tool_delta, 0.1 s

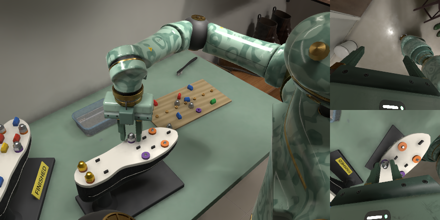R -73 603 595, 0 100 -1, 100 0 -7, 28. L 42 487 -128, 0 100 0, 23 0 97, 110. Base. Camera 787, 1 66 75, 100 -2 0

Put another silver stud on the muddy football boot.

R501501488500500500500 B500500500
